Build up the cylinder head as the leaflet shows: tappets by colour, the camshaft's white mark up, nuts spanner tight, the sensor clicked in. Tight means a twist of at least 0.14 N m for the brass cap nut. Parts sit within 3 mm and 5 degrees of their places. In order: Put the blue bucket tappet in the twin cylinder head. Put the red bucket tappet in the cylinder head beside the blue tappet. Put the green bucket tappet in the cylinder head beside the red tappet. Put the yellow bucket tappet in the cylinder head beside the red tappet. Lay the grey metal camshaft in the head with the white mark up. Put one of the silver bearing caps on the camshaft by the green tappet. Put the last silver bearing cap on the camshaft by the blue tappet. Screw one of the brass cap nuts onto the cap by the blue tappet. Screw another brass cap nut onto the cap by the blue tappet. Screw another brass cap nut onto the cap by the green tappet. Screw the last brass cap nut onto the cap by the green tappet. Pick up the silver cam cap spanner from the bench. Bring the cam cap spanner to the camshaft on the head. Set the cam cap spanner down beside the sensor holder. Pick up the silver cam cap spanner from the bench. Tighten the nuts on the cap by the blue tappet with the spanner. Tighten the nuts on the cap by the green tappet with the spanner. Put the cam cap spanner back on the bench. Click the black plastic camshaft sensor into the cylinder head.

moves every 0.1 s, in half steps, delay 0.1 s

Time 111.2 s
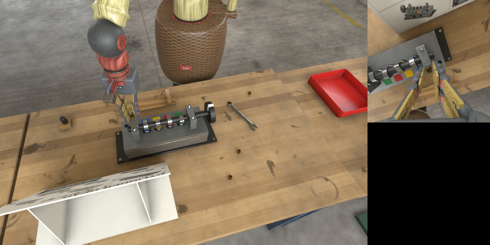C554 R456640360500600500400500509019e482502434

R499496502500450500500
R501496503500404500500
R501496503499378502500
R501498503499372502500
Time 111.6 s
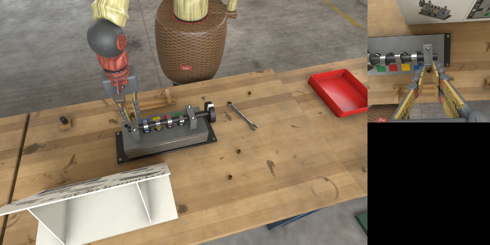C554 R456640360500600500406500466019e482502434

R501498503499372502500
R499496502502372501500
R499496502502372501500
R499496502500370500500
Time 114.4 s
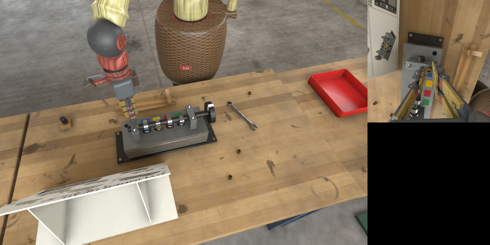C554 R456640359500600500457500590015e482502435

hold
hold
hold
R502496501500508500500
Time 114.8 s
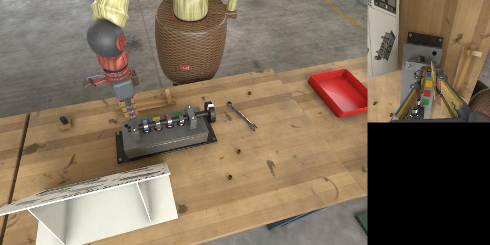C554 R455640359500600500457500591012e482502435

R502496501500550500500
R501496503500596500500
R501496503498622499500
R501496503498628499500
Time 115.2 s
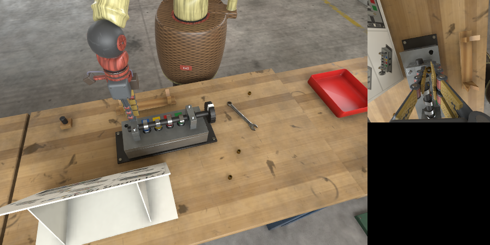C554 R455640359500600500500500600011e482502434

R501496503498628499500
R501496503499628497500
R501496503499628497500
R501496503499630497500
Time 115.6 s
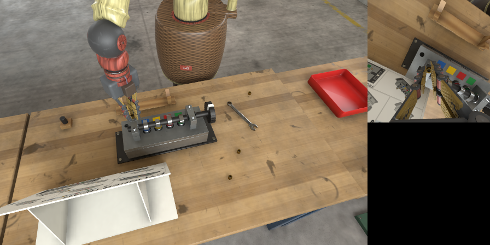C554 R455640359500600500578500563011e482502435

R501496503498630499500
R503496503498628499500
R503496503499628497500
R503496503499628497500
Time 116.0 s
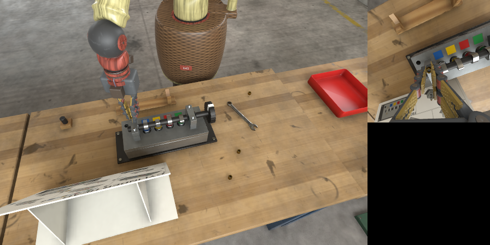C554 R455640360499600500598501479011e483502435

R503496503499628497500
R503496503498628499500
R504496502498630499500
R504496502499630497500
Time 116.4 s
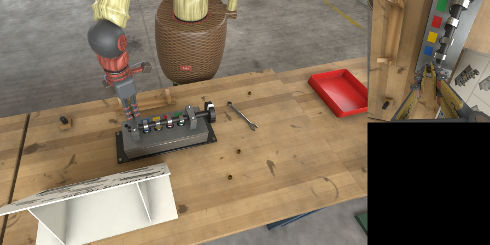C554 R455641360499600500544500410011e483502435

R502496501499628497500
R502496501498628499500
R502496501498628499500
R502496501498628499500
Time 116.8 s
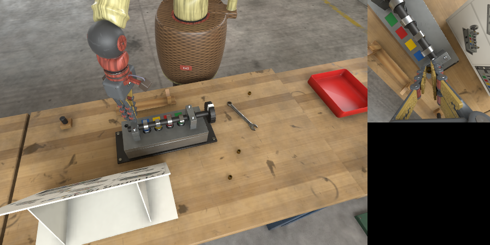C554 R455641360500600501457501410011e482502434

R502496501498628499500
R502496501498626499500
R502496501498612499500
R502496501497592501500
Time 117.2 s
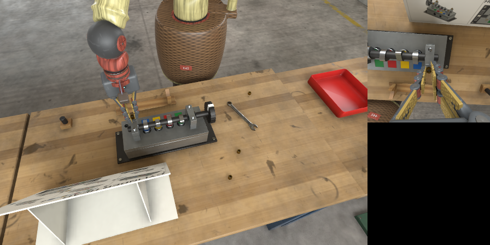C554 R456641360500600501401500484011e482503434

R501496503497556501500
hold
hold
hold
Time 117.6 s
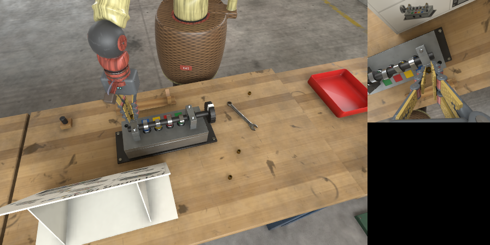C554 R456641359500600500400500508011e483502435

R501496503500500500510
R501496503500500500508
hold
hold
hold
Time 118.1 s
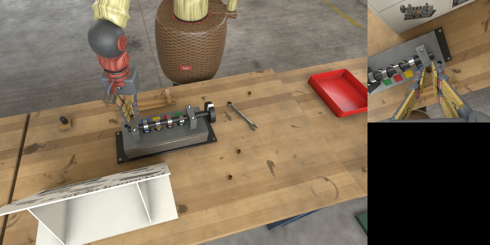C554 R456640360500600500400500508018e483502435

hold
R500498500500474500500
R501496503500426500500
R501496503500388500500
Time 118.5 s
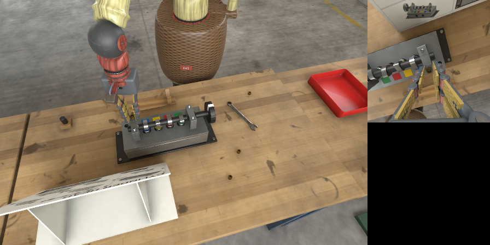C554 R456641359500600500400500496019e483502435

R501496503500374500500
R499498502500372500500
R499498502499370502500
R499496502499370502500
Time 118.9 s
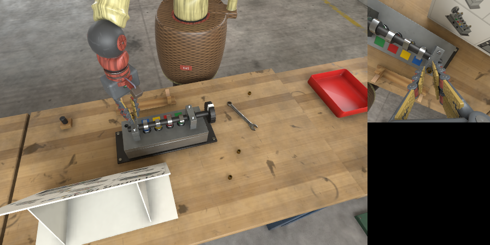C554 R456641359500600500438500421019e482502435

R501496503501372503500
R501496503502372501500
R501496503502372501500
R499496502500372500500
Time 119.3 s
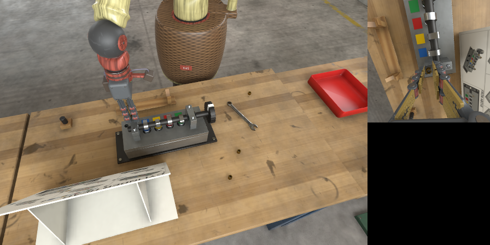C554 R456641360500600500523500403019e483502435

R499496502500372500500
R499498502499372502500
R499498502499370502500
R501498503501370503500
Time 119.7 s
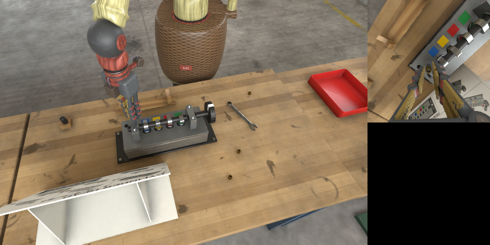C554 R455641359500600499590500457019e482502435

R501496503502372501500
R502496501502372501500
R499496502500372500500
R499496502499372502500
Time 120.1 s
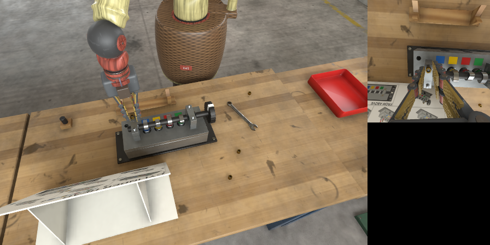C554 R456641359500600500590500544019e482503435

R501496503499372502500
R502498501499372502500
R502498501502372501500
R501498503502380501500
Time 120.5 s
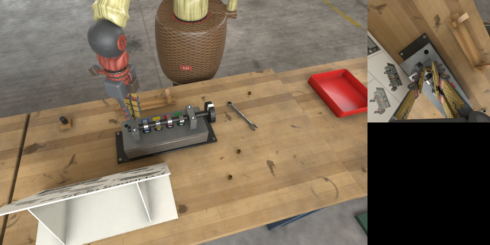C554 R456641359500600500522500598019e483502435

R501496503500394500500
R501496503499426502481
R501496503499464502500
R501496503500490500500
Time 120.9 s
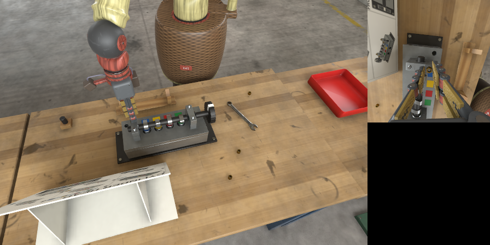C554 R456640359500600500459500591019e483502435

hold
hold
hold
hold
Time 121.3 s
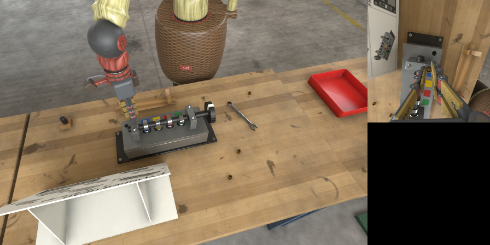C554 R456640360500600500457500590013e483503435

hold
R500498500498526499500
R500498500498574499500
R500498500498612499500
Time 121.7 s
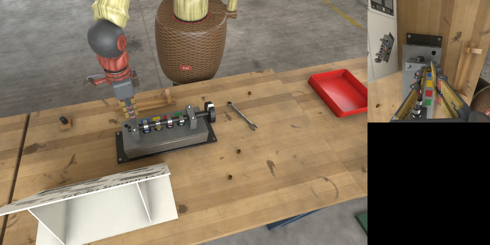C554 R456640360500600500468500595012e482503435

R500498500498628499500
R499498502498630499500
R499498502498630499500
R499498502498630499500
